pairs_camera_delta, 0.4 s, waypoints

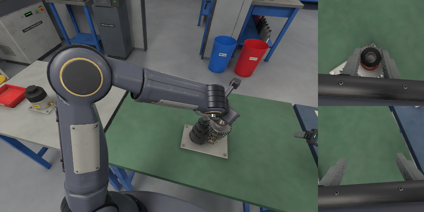R 540 121 536, 31 12 94, 87 37 -33, 90. L 257 32 600, 52 22 83, 59 61 -53, 37. Base. Camera 701, 0 -66 -75

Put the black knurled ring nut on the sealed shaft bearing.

R: position x=+0 y=+0 z=+0 | L: position x=-1 y=+5 z=+5 grip=-10 | base forward=+0 left=+0 turn_left=+0.0
